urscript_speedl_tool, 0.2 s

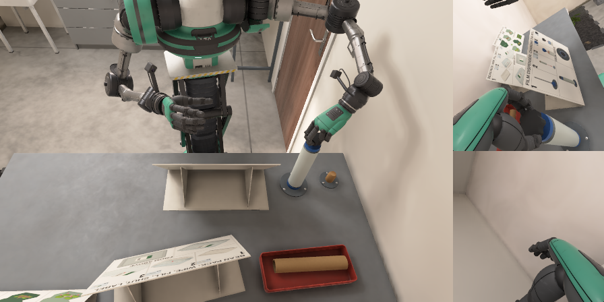R -38 498 514, 99 -11 -11, -14 -39 -91, 96, tips 15 -12 123, 21 106 124, 4 106 125, -13 107 122, -28 104 102. L 328 672 568, 2 100 -1, 88 -1 48, 37, tips 16 -20 124, 24 -73 125, 6 -72 125, -10 -42 56, -22 -42 51. Base. Camera 987, 3 80 60, 100 -4 0

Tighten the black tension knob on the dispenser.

speedl(in_tool([0.000, 0.000, 0.000, 0.00, 0.00, 0.00]), a=5) # right
rq_move(0) # right
set_thumb([0.000, 0.000, 0.000]) # right
set_index([0.000, 0.000, 0.000]) # right
set_middle([0.000, 0.000, 0.000]) # right
set_ring([0.000, 0.000, 0.000]) # right
set_little([0.000, 0.000, 0.000]) # right
speedl(in_tool([-0.005, 0.003, -0.005, -0.01, 0.00, 2.09]), a=5) # left
rq_move(196) # left
set_thumb([0.000, 0.000, 0.000]) # left
set_index([0.000, 0.000, 0.000]) # left
set_middle([0.000, 0.000, 0.000]) # left
set_ring([0.000, 0.000, 0.000]) # left
set_little([0.000, 0.000, 0.000]) # left
set_base([0.000, 0.000, 0.00])
